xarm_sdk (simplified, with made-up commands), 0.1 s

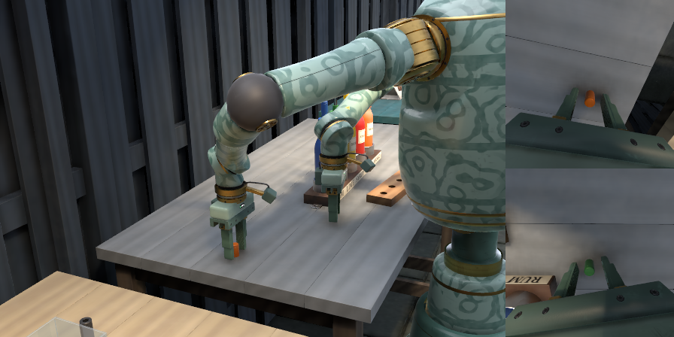R 295 139 17, -1 0 -100, -55 84 0, 42. L 331 432 18, 1 -1 -100, -31 95 -1, 42. Base. Camera -563 1154 593, 71 -62 -32, -67 -74 -5
right.set_servo_cartesian([294.8, 139.3, 17.5, 179.7, -0.2, -146.7])
right.set_gripper_position(328)
left.set_servo_cartesian([330.6, 431.9, 17.7, -179.3, 0.3, -161.8])
left.set_gripper_position(323)
base.move(0.0, 0.0, 0.0)

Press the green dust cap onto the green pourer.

right.set_servo_cartesian([294.7, 139.4, 17.8, 179.7, -0.1, -146.7])
left.set_servo_cartesian([330.6, 431.8, 17.9, -179.3, 0.4, -161.8])
base.move(0.0, 0.1, 0.0)
